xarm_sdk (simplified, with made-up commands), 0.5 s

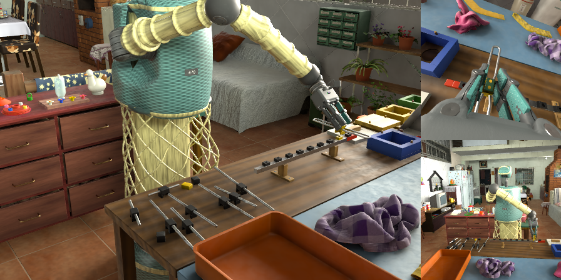R 701 364 137, 76 10 -64, 13 -99 0, 21. Base. Camera 1850 -866 706, -80 47 -37, 50 87 0
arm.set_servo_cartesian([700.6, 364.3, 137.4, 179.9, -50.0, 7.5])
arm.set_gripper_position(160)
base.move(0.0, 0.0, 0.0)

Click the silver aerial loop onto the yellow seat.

arm.set_servo_cartesian([701.1, 364.2, 122.1, 179.9, -50.0, 7.6])
arm.set_gripper_position(71)
